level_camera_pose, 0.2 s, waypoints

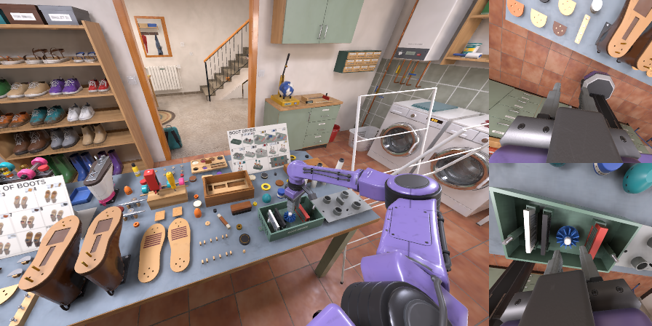R 228 635 516, 7 100 -7, 75 0 66, 36. L -692 373 46, 0 100 0, 86 0 50, 38. Base. Camera 742, 0 59 80, 100 0 0
R557659379507600493575500566036 L327593261500600500586500550038 B500500500

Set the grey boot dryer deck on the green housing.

R561650380518597486561500579036 L327593262
